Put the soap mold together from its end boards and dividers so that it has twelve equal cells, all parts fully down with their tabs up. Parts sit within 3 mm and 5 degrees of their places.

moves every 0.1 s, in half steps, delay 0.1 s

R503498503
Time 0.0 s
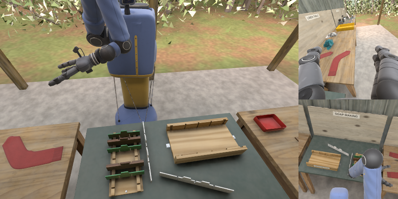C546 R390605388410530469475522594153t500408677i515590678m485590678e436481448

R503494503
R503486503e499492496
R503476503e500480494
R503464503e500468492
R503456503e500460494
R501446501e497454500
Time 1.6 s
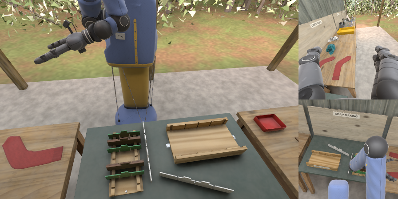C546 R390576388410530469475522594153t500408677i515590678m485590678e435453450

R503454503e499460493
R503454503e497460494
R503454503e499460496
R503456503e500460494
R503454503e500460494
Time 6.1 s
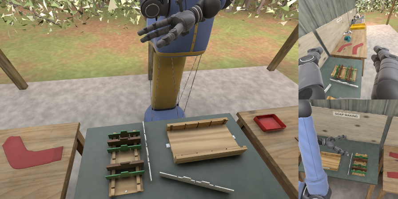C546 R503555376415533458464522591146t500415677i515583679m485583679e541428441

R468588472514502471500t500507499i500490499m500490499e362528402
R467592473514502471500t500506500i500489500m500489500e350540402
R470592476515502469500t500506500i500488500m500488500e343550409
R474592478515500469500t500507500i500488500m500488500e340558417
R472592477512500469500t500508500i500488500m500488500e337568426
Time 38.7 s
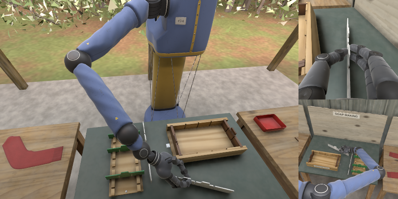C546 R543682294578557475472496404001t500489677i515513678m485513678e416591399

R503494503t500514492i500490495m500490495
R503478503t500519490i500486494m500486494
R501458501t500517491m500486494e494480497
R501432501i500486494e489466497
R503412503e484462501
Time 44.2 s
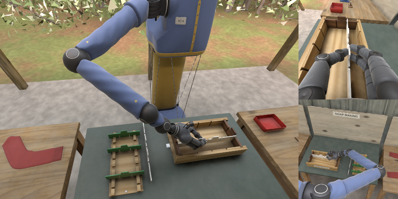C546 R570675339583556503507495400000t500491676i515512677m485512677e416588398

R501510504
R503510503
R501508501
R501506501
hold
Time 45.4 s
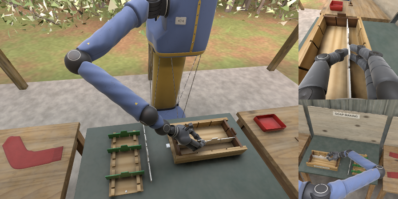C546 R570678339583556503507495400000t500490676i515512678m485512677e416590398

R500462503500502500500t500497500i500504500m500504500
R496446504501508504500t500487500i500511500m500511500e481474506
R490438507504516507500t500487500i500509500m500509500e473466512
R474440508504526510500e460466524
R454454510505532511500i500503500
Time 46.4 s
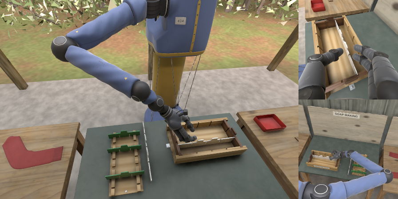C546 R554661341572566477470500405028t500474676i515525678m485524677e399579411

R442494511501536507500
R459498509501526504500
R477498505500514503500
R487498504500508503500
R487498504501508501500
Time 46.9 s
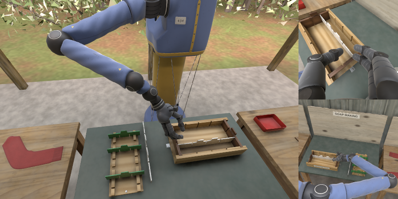C546 R540661342560569461446499416028t500474676i515525678m485524677e392577419

R487498504500508500500
R489498505499508501500
R491496505499508501500e492512515
R493496504501508501500e492538524
R489498502501508501500e493558534
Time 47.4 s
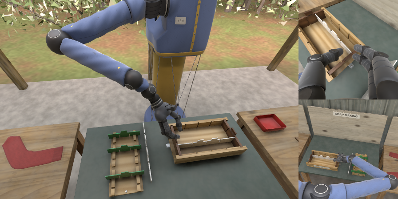C546 R537661343557570457441498419028t500474676i515525678m485524677e390577422

R487498504499508501500e492558538
R487496504499508501500e495558538
R487496504499510501500e496560539
R487498504500510500500e500566541
R487498504499510501500e502564540
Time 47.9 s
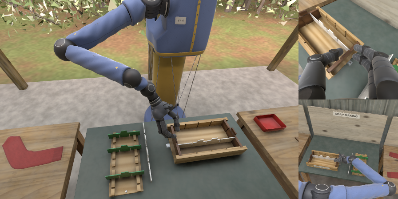C546 R533661343553571453435498424028t500474676i515525678m485524677e389592430

R486498502499510501500e504564540
R487496501497510500500e507562540
R489496502499510501500e509564538
R487496504499510501500e514568541
R483496505499512501500e521580549
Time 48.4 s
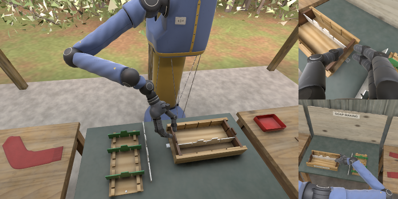C546 R529661343548570448428498430028t500474676i515525678m485524677e391609440

R477498505499514501500e528590556
R476498503499516501500e535596558
R476498503497516500500e545596559
R473498503497518500500e552598561
R462498506496526501500e568610573
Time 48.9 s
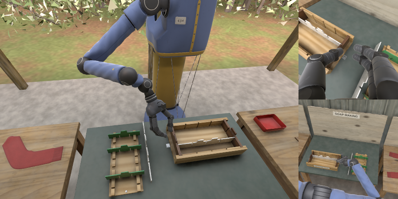C546 R522661344542570442421497439028t500474676i515525678m485524677e399632453

R449498507496532501500e578614583
R443500510494536500500e560588587
R439502508492540500500e531554586
R439506508490540498500e521542595
R442510508489540497500e529546610
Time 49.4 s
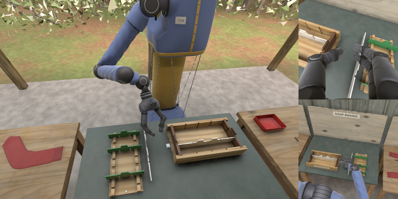C546 R510662345528568432409497459028t500474676i515525678m485524677e413654473

R456518506489534497500
R470522503489528497500e571564620
R480526502490522498500e582562607
R490526504e571548579
R500518503e547528547
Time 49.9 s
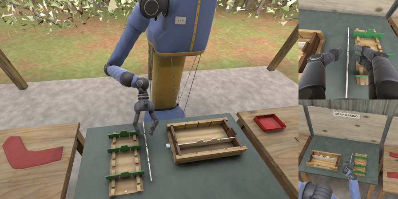C546 R497667346509562422401498487028t500474676i515525678m485524677e426667499

R504506499
R503500500
hold
hold
R504496502
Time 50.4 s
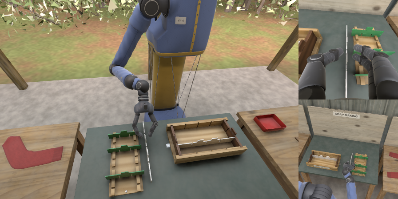C546 R495671347506560421401497490028t500474676i515525678m485524677e432671505

hold
hold
R503506503501500501500t500503500i500497500m500498500
R504514504t500504500i500496500m500496500
R504526504501502501500t500504500i500496500
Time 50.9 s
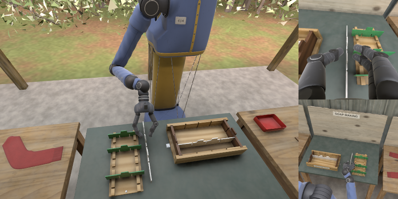C546 R496671347506561421401497490027t500475676i515525678m485524677e432671505

R504532504501502501500t500504500i500496500m500496500e501500516
R504536502t500504500i500496500m500496500e497496514
R503536500t500504500i500496500
R501532501t500504500i500496500m500496500
R503520503t500504500i500496500
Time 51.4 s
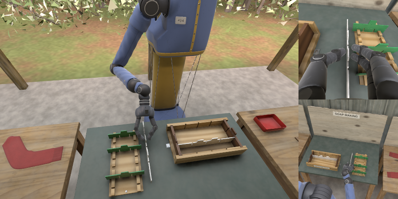C546 R496680347505562421400496491015t500481676i515518678m485518677e433671509

R503510503t500504500i500496500m500496500
Rt500504500i500496500m500496500
Rt500504500i500496500
Rt500504500i500496500m500496500
Rt500499500i500495500m500496500
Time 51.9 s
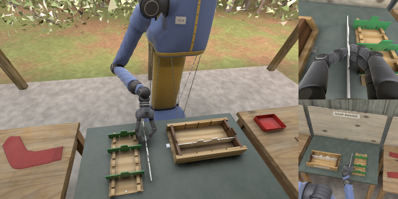C546 R496684347505562421400496491003t500487676i515513678m485513678e434672510

R501494501t500502499i500498499m500499500
R501478501t500510495i500494497m500494497
R501460504t500518492i500490495m500490495
R501436504t500519491i500487494m500488494
R504420502500498500500i500486494m500488495e483494456
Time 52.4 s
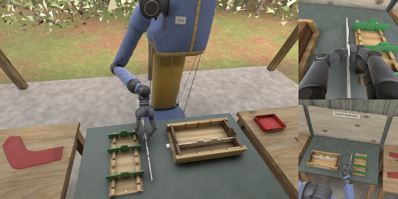C546 R496680347505561421400496491000t500489676i515511678m485511677e434672509

R504424502500490500500e457476436
R506440503501482501500e441464432
R508448503501476501500e433454429
R524448505501470501500
R537450507503464500500
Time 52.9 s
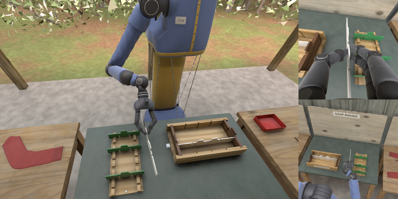C546 R497663347512561422402495481000t500490676i515511678m485511677e425666495

R549460509503460500500
R558470509503458500500
R565478508503458500500
R568484508503460500500
R568490508503460500500
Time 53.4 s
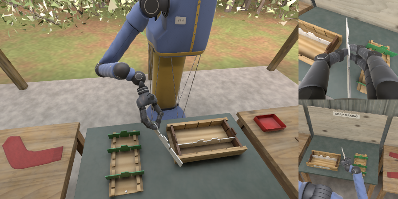C546 R511654348537562431413495450000t500490676i515511678m485511677e413655478

R569496509500460500500
R569496509500458500500e499484452
R569496506500460500500e497478445
R568496505501460499500e505482441
R569498506501460499500e517490440
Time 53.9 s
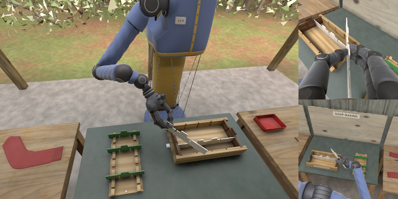C546 R528653350557563447435495424000t500490676i515511678m485511677e413651463

R571496508500460500500
R571496508501460501500e508470427
R569496506501460501500e500458421
R568496505500460500500e497450418
R568498508500460500500e510458420
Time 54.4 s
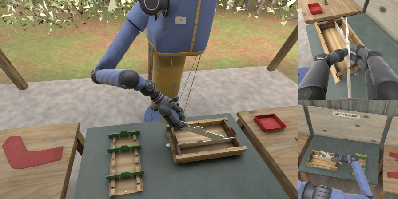C546 R546653352571563470465495406000t500490676i515511678m485511677e417645445

R569500506500460500500e514452416
R569502506500460500500e525456416
R565508505500464500500e525458422
R551516504500470500500e520464440
R531522504500480500500e515480464
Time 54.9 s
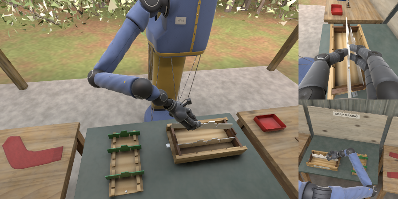C546 R562654353577564494496495400000t500490676i515511678m485511677e422635424

R513524505500490500500
R504522504
R501512501
hold
hold
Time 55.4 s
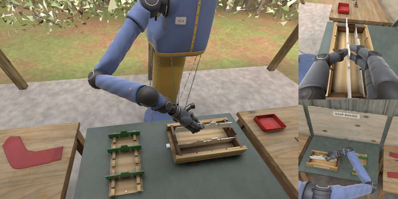C546 R568660354577564504509496400000t500490676i515511678m485511677e424633420

hold
hold
hold
hold
hold
hold
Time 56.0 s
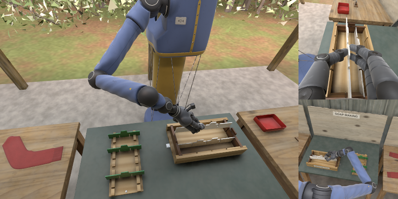C546 R568661354577564504509496400000t500490676i515511678m485511677e424633420

hold
R504502504500502497500
R505506506502504493500
R503510506502504493500
R501508504
R503508503
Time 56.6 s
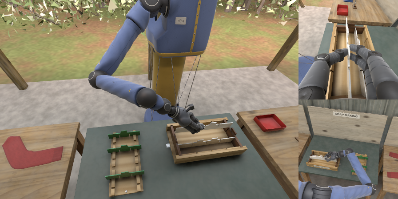C546 R568662355579561503506496400000t500490676i515511678m485511677e424635422

R503508500
R501510501t500516492i500485493
R503508503
R504506504
R506504503
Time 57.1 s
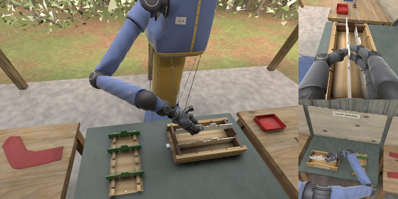C546 R569665355579561503506496400000t500490676i515510678m485511677e424636424

R506504503
R504506502500500497500
R501508501
R499510501500500494500
R499510501
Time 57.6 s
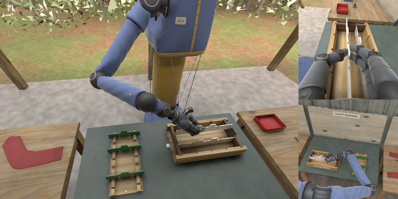C546 R569668355580560503506496400000t500490676i515510678m485511677e424638425

R500510503
R500508503
R500508503
R500508503
R501508501
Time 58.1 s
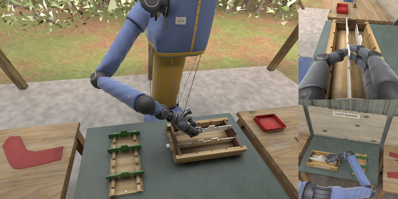C546 R569671355581558503506496400000t500490676i515510678m485511677e424639427

R501510501
R501510501
R503510503
R503508503
R501508501
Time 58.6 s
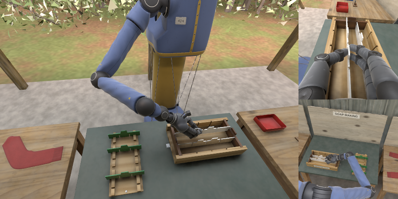C546 R569674355581558503506496400000t500490676i515510678m485511677e424640428

R501508501
R501510501
R501510504
R501510504
R501508501
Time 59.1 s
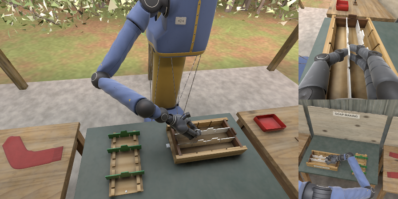C546 R569677355581558503506496400000t500490676i515510678m485511677e424641429

R501508501
R501508501
hold
hold
R501498501t500513495i500488495m500490496
R501496501t500505498i500495498m500496498
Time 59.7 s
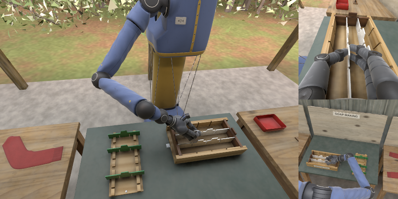C546 R569679355581558503506496400000t500490676i515510678m485511677e425642429

Rt500499500i500501500m500501500
R503494503t500498500i500502500m500502500
R503480503t500497500i500503500m500503500
R500462503t500496500i500504500m500504500
R494442503498500504500t500489500i500510500m500510500
R484432504498500510500m500508500
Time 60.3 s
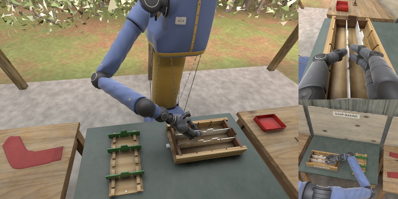C546 R568676355581558503506496400006t500486676i515514678m485515677e424641428

R455434501497500517500
R422448502496500523500t500497500i500503500e450428476
R402464504498500527500e427402481
R397480504496500528500e427396486
R395490502496498528500e428394494
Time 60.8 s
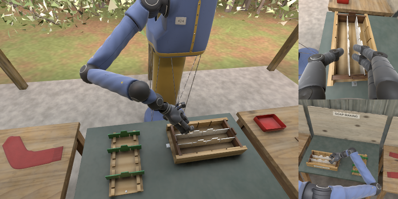C546 R551661355569572500506494400025t500476676i515523678m485522677e414625423

R395496505496498528500e432394498
R394496504496498528500e439400502
R397496504498498527500e446402504
R397496504498500527500e455412507
R395496502496500528500e463434513
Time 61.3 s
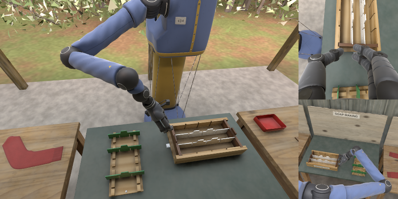C546 R525661355553585498508492401025t500475676i515523678m485522677e397599423

R395496502496498528500
R398496502496498528500
R398496502498500527500m500501500e477454513
R402498504498500527500e477444511
R402496501498500527500e478446512
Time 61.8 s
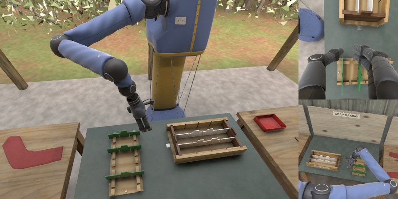C546 R497661355531595495510492401025t500475676i515523678m485523677e388585427

R402500504498498527500e481448512
R404504503498498527500e481446512
R407512503498500527500e484440507
R428520502498500524500e492452500
R453528503498500518500e499474496
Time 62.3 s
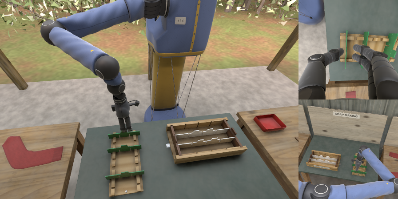C546 R469663355507599493513492401026t500475676i515523678m485523677e383569430

R481530504e503490494
R497528503e503494494
R503514503e501500499
R503504503e501500499
Re500504503
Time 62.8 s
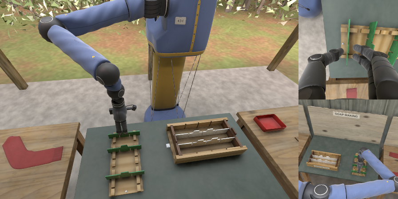C546 R464670355501600493514493401026t500475676i515523678m485523677e383565429

hold
hold
hold
R504504502t500502500i500498500m500499500
R504512502499500501500t500504500i500495500m500496500e503496494
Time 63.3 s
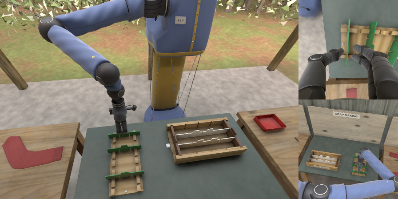C546 R464670355501600493514492401026t500475676i515523678m485523677e383566429

R503522500t500504500e505488490
R503526500499500501500t500504500i500495500
R501524501t500504500i500495500m500496500
R500516503t500504500i500495500
R500506503t500504500i500495500m500496500
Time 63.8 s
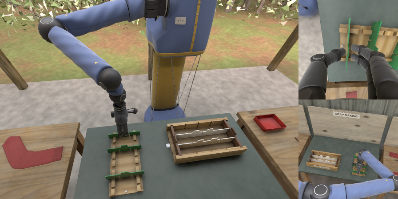C546 R464676355500600492514492401015t500481676i515517678m485519677e384565427

R503500503t500504500i500495500m500496500
Rt500504500i500495500
Rt500504500i500495500m500496500
Rt500501501i500499500m500496501
R501494501t500499500
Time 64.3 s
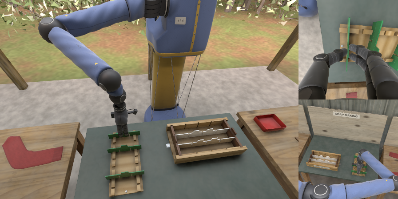C546 R464677355501600492514492401003t500487677i515510679m485513678e384566427

R501480501m500495500
R501460501t500505498i500496498m500497498
R501434504t500513495i500491496m500493496
R503416503500498500500t500519492i500486494m500489495
R513410502501486501500t500519491i500484493m500487494
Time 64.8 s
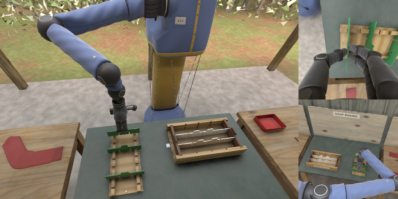C546 R464668355501600492514492401000t500488676i515510678m485510677e383563428

R526416498500474503500m500486494e506472486
R550434497500466503500e518464467
R571450494500462503500e530456450
R582470494501462501500e539452439
R587480493501462501500e544448436
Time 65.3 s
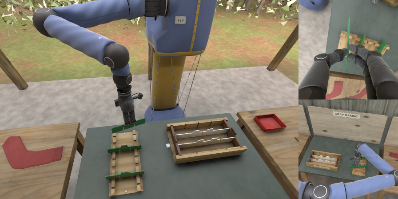C546 R473652354502600491536491407000t500489676i515509678m485510677e386555422

R588492497501462501500e550448436
R589490496499462501500e557444435
R588498497499462501500e560446438
R588496494500462500500e564444440
R588496494500462500500e564460443
